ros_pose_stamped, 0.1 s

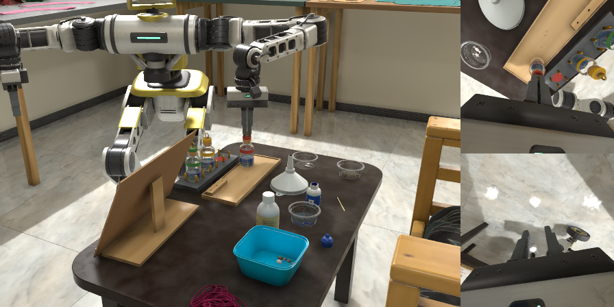R 361 -339 173, 0 0 -100, -86 -51 0, 30. L 347 319 118, 1 0 -100, 6 -100 0, 2. Base. Camera 1608 360 586, -92 -7 -39, -7 100 -1
right_pose: {position: {x: 0.3609, y: -0.3391, z: 0.1725}, orientation: {x: 0.867, y: -0.497, z: 0.003, w: 0.001}}
right_gripper: {position: 0.0304}
left_pose: {position: {x: 0.3470, y: 0.3188, z: 0.1176}, orientation: {x: -0.999, y: -0.032, z: -0.003, w: 0.000}}
left_gripper: {position: 0.0023}
base: {forward: 0.0000, left: 0.0000, turn_left: 0.000}

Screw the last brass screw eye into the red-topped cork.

right_pose: {position: {x: 0.3611, y: -0.3389, z: 0.1726}, orientation: {x: 0.868, y: -0.497, z: 0.003, w: 0.001}}
left_pose: {position: {x: 0.3470, y: 0.3192, z: 0.1136}, orientation: {x: -0.976, y: 0.218, z: 0.000, w: -0.001}}
left_gripper: {position: 0.0000}
base: {forward: 0.0001, left: 0.0000, turn_left: 0.000}
